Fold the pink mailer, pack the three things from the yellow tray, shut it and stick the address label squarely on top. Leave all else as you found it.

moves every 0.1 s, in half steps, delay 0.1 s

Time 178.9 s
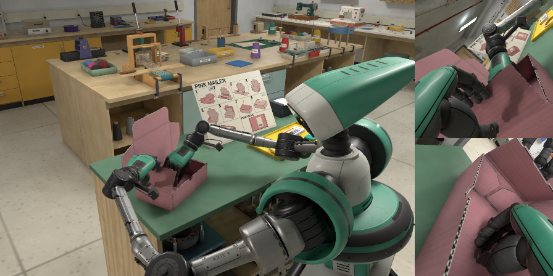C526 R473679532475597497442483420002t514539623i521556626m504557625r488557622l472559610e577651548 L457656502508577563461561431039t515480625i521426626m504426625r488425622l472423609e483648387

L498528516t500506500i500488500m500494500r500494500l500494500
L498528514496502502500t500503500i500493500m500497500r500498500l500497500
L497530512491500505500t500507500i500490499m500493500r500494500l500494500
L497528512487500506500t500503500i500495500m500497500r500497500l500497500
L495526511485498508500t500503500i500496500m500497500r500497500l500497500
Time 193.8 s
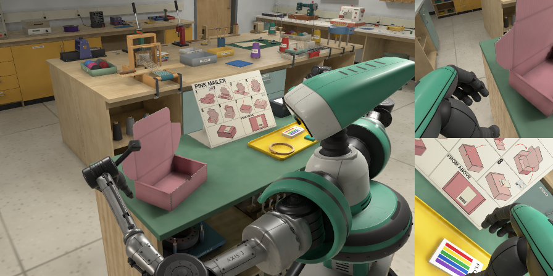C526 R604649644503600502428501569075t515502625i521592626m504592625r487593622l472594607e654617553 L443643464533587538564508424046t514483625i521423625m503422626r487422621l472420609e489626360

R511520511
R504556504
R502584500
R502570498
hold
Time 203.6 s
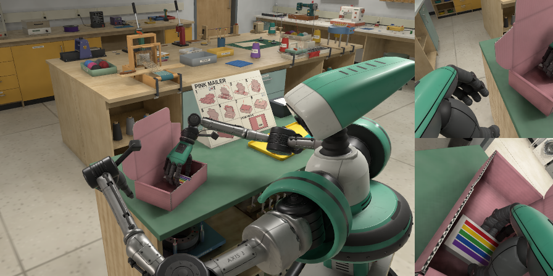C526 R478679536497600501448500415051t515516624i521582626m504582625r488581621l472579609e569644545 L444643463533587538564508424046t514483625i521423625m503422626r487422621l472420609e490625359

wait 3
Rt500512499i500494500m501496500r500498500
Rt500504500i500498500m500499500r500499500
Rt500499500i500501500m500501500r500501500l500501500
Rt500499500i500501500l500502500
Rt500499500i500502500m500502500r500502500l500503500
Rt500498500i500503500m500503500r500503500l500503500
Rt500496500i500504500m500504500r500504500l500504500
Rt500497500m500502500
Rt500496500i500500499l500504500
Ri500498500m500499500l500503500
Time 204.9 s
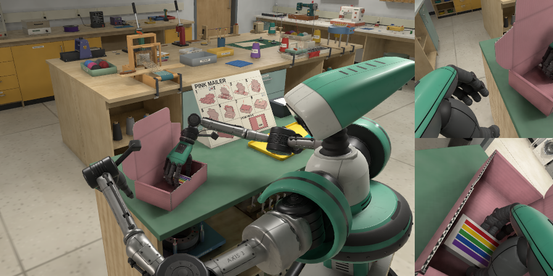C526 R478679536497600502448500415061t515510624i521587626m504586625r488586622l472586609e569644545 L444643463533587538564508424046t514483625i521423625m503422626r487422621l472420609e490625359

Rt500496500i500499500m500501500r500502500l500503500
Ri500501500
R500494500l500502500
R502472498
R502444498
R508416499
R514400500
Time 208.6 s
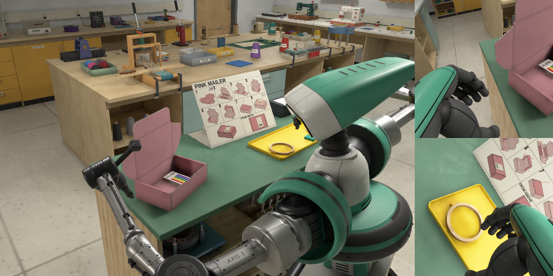C526 R610654601502600503410501543065t515507624i521587625m504587625r488588622l472590609e675596522 L444643463533587538564509424046t514483625i521423625m503422626r487422621l472420609e490625359

R552526603502526500500e480518551
R549528605502526500500
R545530607502526498500
R540528600502526498500
R524518566
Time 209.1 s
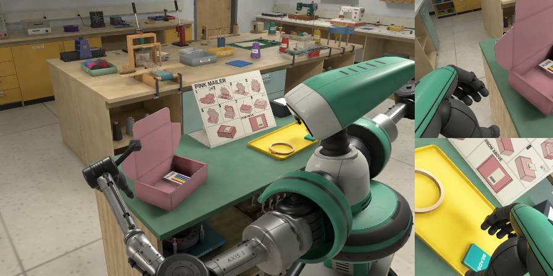C526 R623660627503600502422501562065t515507624i521587625m504587625r488588622l472590609e668602536 L444643463533587538564509424046t514483625i521423625m503422626r487422621l472420609e490625359

R509508527502506500500
hold
hold
hold
R495532505t500503500i500498500m500499500r500498500l501498500
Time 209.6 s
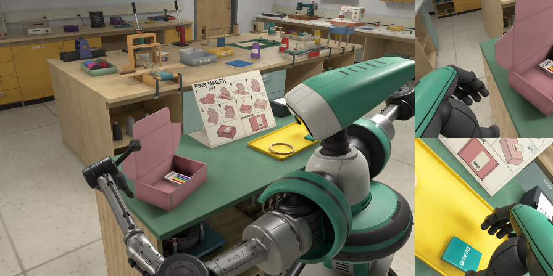C526 R625662633503600503425500566065t515507624i521587625m504587625r488588622l472590609e667604538 L444643463533587538564509424046t514483625i521423625m503422626r487422621l472420609e490625359

R491562507t500507500i500496500m500498500
R493570507t500502500i500499500m500499500
R498554502m500499500
R500540500i500501500
R498530498t500498500
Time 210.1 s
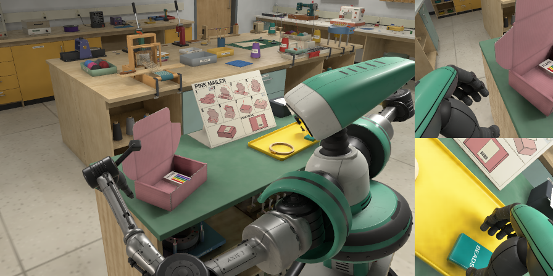C526 R624675634503600502425501566061t515510624i521585625m504586625r488586622l473588609e666608541 L444643464533587538564508424046t514483625i521423625m503422626r487422621l472420609e490625359

R500516500
hold
hold
Rt500501500i500498500m500498500r500498500l500498500
Rt500505500i500497500m500499500
Rt500502500m500498500r500498500l500498500
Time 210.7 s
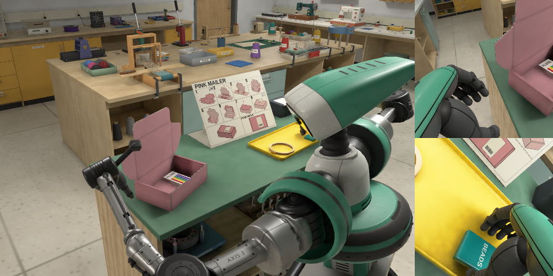C526 R624678634503600503425500566060t515510624i521584625m504584625r488585622l473586609e666609542 L444643463533587538564508424046t514483625i521423625m503422626r487422621l472420609e490625359

R500500500t500505500i500495500m500495500r500495500l500496500
hold
Ri500498500m500499500
Rt500509499i500496500m500499500
Rt500514498i500493499m500497499
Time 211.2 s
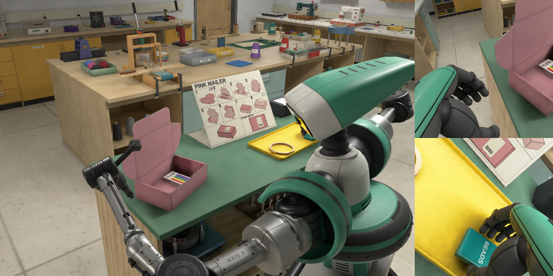C526 R624678634503600503425500566050t515515624i521579625m504581625r488580622l473582609e666609542 L444643463533587538564508424046t514483625i521423625m503422626r487422621l472420609e490625359

Rt500510499i500494500r500495500l500495500
Rt501512498i500492499m500496499r500494500l500494500
Rt501512498i500491499
Rt501514498i500489499m500495500r500498500l500496500
Rm500496500
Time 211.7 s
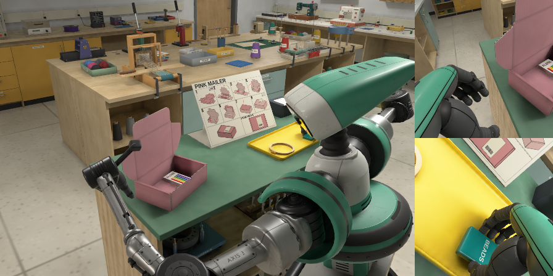C526 R624678634503600503425500566044t515519624i521577625m504578625r488577622l473576609e666609542 L444643463533587538564508424046t514483625i521423625m503422626r487422621l472420609e490625359

hold
Rt501515497
R500494500
R500484500
R500470500
R500460498
R500470500
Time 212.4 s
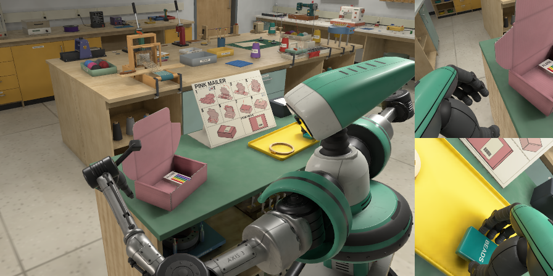C526 R624674634503600503425500566043t515519624i521577626m504578625r488576622l473574609e666607541 L444643463533587538564508424046t514483625i521423625m503422626r487422621l472420609e490625359

R500486500
hold
hold
R498474496
R491448489500498500500
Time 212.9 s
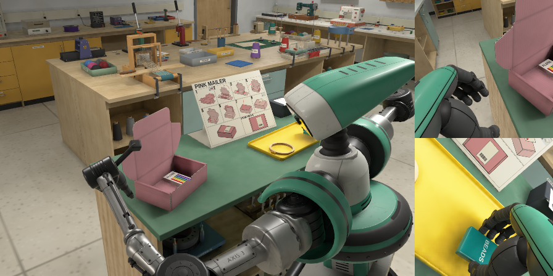C526 R623670634503600502425500566043t515519624i521577626m504578625r488576622l473574609e666607540 L444643464533587538564508424046t514483625i521423625m503422626r487422621l472420609e490625359

R468436470500488500500
R444446448500480500500
R424456435500472500500
R417466429498470500500e504478483
R413476428498470500500e501484490
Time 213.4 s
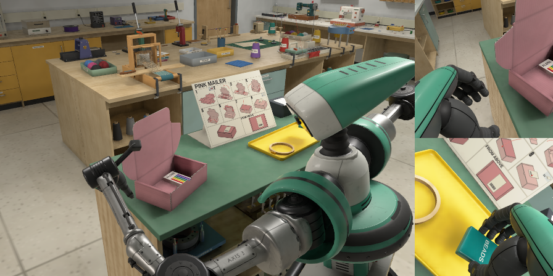C526 R610658622503600503415501552043t515519624i521577626m504578625r488576622l473574609e669601536 L444643463533587538564508424046t514483625i521423625m503422626r487422621l472420609e490625359

R411484428498472500500
R409486432500470502500
R410488436498470502500
R410492438498468500500
R408494438498468500500
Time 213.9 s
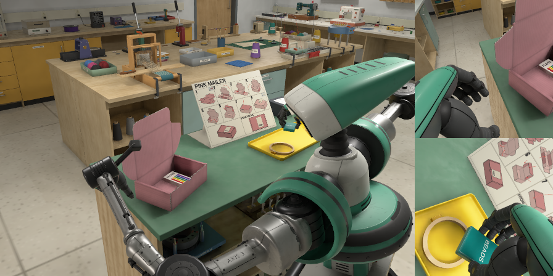C526 R590655606502600503405501531043t515519624i521577626m504578625r488576622l473574609e668601536 L444643463533587538564509424046t514483625i521423625m503422626r487422621l472420609e490625359

R406494439500468500500
R406494439500466502500
R404494439498464500500
R404494439498464500500
R402494439498464502500
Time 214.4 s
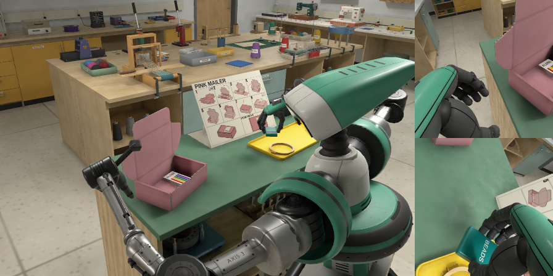C526 R566653590501600503400501502043t515519624i521577626m504578625r488576622l473574609e662608545 L444643463533587538564508424046t514483625i521423625m503422626r487422621l472420609e490625359

R402496439500464502500
R402496439500464502500
R402496439500464500500
R400496439500466500500
R400496439500466500500
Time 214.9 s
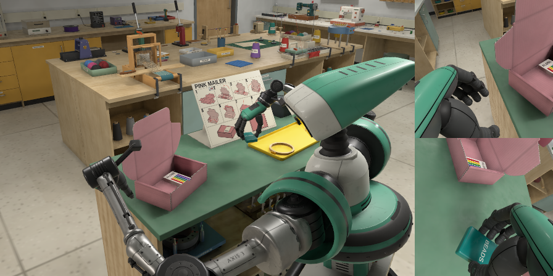C526 R540652574500600503405501469043t515519624i521577626m504578625r488576622l473574609e637632560 L444643463533587538564508424046t514483625i521423625m503422626r487422621l472420609e490625359

R402496437500466500500
R404496437500466502500
R406498437500468502500e392516503
R406498437500470500500e395506496
R408498434500472500500
